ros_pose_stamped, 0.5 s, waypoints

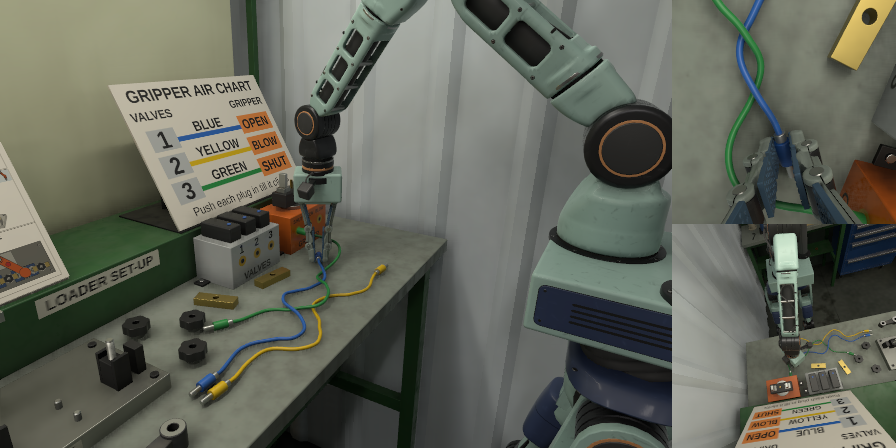R 550 -37 26, 3 -5 -100, 84 54 -1, 13. Camera 29 751 443, 49 -80 -35, -85 -52 1
pose: {position: {x: 0.5504, y: -0.0366, z: 0.0259}, orientation: {x: 0.481, y: 0.876, z: -0.017, w: 0.024}}
gripper: {position: 0.0133}

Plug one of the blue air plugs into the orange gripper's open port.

pose: {position: {x: 0.5347, y: -0.0110, z: 0.0859}, orientation: {x: 0.282, y: 0.958, z: -0.013, w: 0.047}}
gripper: {position: 0.0000}
